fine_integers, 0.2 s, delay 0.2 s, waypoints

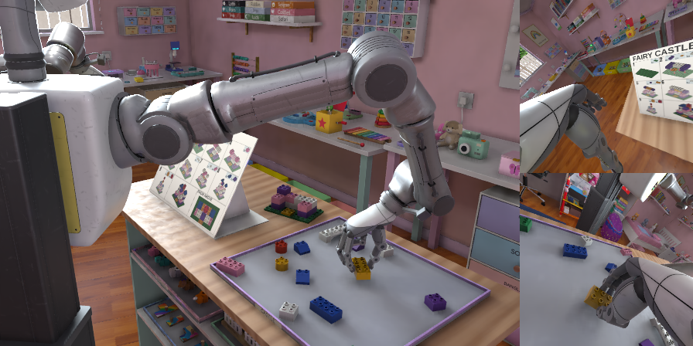R 229 -627 52, 0 0 -100, -10 99 0, 25, tips 15 30 134, 27 71 135, 8 72 135, -11 44 66. L 552 107 315, 0 0 -100, -100 0 0, 104, tips 9 10 133, 25 -112 135, 6 -113 135, -11 -113 131. Base. Camera -726 -490 634, 93 10 -36, 10 -99 0
22866,-62750,5172,1633,-31364,63,2504,1526,3028,13369,2665,7139,13508,823,7164,13527,-1069,4371,6569,55192,10677,31519,22215,-22209,-44,10370,877,993,13309,2488,-11240,13487,650,-11262,13530,-1132,-11319,13131,0,0,0

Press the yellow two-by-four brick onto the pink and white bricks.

22916,-62696,6010,1627,-31359,19,1123,2006,7160,11487,2285,5126,12804,597,4998,12573,-1070,4473,6269,55187,10668,31521,22212,-22202,-22,10370,877,993,13309,2488,-11240,13487,650,-11262,13530,-1132,-11319,13131,5,-20,11
